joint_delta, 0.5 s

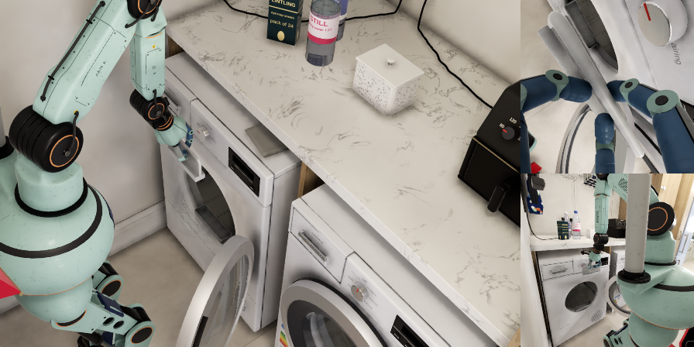R joints -15 38 139 12 -29 59, 384 91 802, 43 4 -90, 51 -84 21, 19, tips 0 -23 133, 5 3 146, -22 9 133. Torso joints 290. Camera -324 -1102 2201, 43 52 -74, 80 -60 4

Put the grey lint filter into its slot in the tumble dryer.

R480727390492377548499t500501500i489493492m502502499
